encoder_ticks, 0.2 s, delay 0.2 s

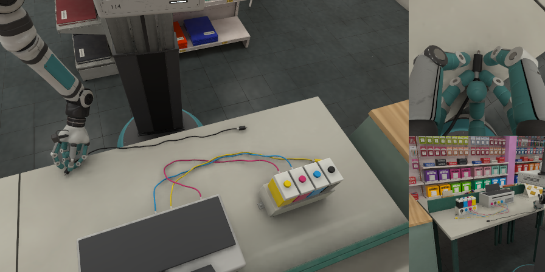R joints 50 83 108 -20 -59 138, 425 -323 15, 66 -33 -67, -75 -28 -60, 24, tips 0 -28 146, 27 -9 146, 6 9 146, 12 -17 93, -11 -4 146. Torso joints 940. Camera 920 45 897, -51 13 -85, 19 98 4
2619,2997,3281,1819,1381,3621,24,0,-28,146,27,-9,146,6,9,146,12,-17,93,-11,-4,146,940

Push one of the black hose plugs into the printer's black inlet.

2618,2998,3281,1820,1382,3622,21,0,-28,146,27,-9,146,-2,6,145,13,-17,93,-6,2,145,940
